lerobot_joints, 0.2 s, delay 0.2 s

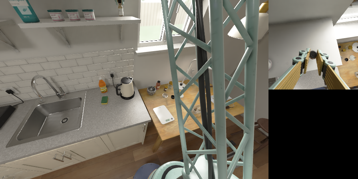R joints -23 29 42 -8 90 -158, 868 303 1729, 36 0 -93, -1 -100 0, 22. Torso joints 269. Base. Camera 63 210 1704, 73 0 -69, 0 -100 0
{"j1.pos": -23.0, "j2.pos": 28.6, "j3.pos": 42.0, "j4.pos": -8.3, "j5.pos": 90.0, "j6.pos": -157.8, "grip.pos": 12, "t1.pos": 269.3, "forward.pos": 0.0, "left.pos": 0.0, "turn_left.pos": 0.0}

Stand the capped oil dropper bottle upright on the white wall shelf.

{"j1.pos": -23.0, "j2.pos": 28.1, "j3.pos": 43.9, "j4.pos": -8.3, "j5.pos": 88.7, "j6.pos": -157.6, "grip.pos": 0, "t1.pos": 269.3, "forward.pos": 0.0, "left.pos": 0.0, "turn_left.pos": 0.0}
